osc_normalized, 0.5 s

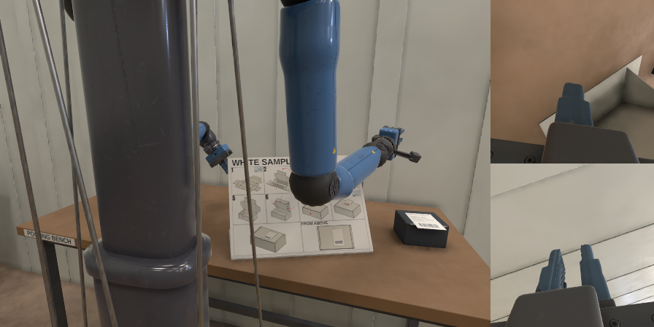R 585 -501 1175, 86 -48 16, -19 -1 98, 21. L 600 82 997, -4 -61 -79, -5 -79 61, 0. Base. Camera -467 -237 1296, 95 24 -22, 24 -97 -1

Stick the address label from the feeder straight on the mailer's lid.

[-0.311, -0.109, -0.265, -0.189, 0.108, 0.243, 0.56, 0.000, 0.000, 0.000, 0.000, 0.000, 0.000, 1.00, 0.000, 0.000, 0.000]
